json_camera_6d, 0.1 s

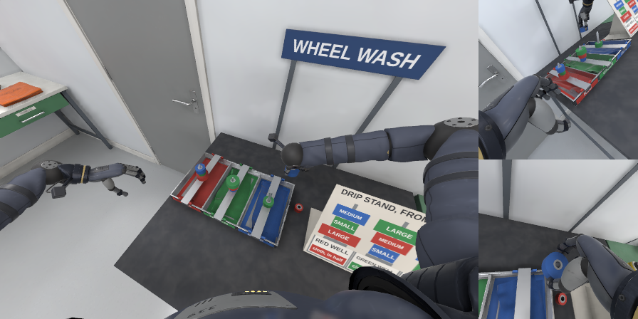R 224 39 694, -6 57 82, 80 -47 38, 51, tips 15 13 124, 24 78 125, 6 79 126, -10 43 56, -22 42 51. L -402 104 630, 35 64 68, -75 63 -20, 60, tips 15 -9 124, 21 -84 125, 4 -84 125, -13 -84 122, -27 -86 109. Base. Head -8 50. Camera 716, 0 -64 -77
{"right": {"position": [0.224, 0.039, 0.694], "rotation": [-0.599, -0.676, 0.430, 0.799, -0.467, 0.379], "gripper": 0.051, "thumb": [0.015, 0.013, 0.124], "index": [0.024, 0.078, 0.125], "middle": [0.006, 0.079, 0.126], "ring": [-0.010, 0.043, 0.056], "little": [-0.022, 0.042, 0.051]}, "left": {"position": [-0.402, 0.104, 0.630], "rotation": [0.559, 0.438, -0.704, -0.750, 0.629, -0.204], "gripper": 0.060, "thumb": [0.015, -0.009, 0.124], "index": [0.021, -0.084, 0.125], "middle": [0.004, -0.084, 0.125], "ring": [-0.013, -0.084, 0.122], "little": [-0.027, -0.086, 0.109]}, "base": [0.000, 0.000, 0.000], "head": [-0.138, 0.873]}

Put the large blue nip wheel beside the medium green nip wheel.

{"right": {"position": [0.200, 0.050, 0.676], "rotation": [-0.653, -0.639, 0.407, 0.755, -0.505, 0.418], "gripper": 0.036, "thumb": [0.015, 0.027, 0.122], "index": [0.024, 0.071, 0.125], "middle": [0.006, 0.072, 0.124], "ring": [-0.010, 0.042, 0.056], "little": [-0.022, 0.042, 0.051]}, "left": {"position": [-0.402, 0.104, 0.630], "rotation": [0.559, 0.439, -0.704, -0.750, 0.629, -0.204], "gripper": 0.060, "thumb": [0.015, -0.009, 0.124], "index": [0.021, -0.084, 0.125], "middle": [0.004, -0.084, 0.125], "ring": [-0.013, -0.084, 0.122], "little": [-0.027, -0.086, 0.109]}, "base": [0.000, 0.000, 0.000], "head": [-0.138, 0.873]}
